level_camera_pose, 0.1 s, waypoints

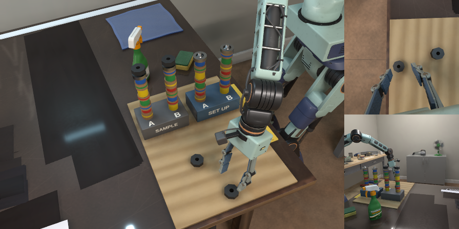R 115 748 444, -19 97 -14, -58 0 81, 61. Camera 834, -6 74 68, 100 8 0
R529687361481597486442500581061

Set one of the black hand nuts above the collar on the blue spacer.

R528688358481597485439501579061
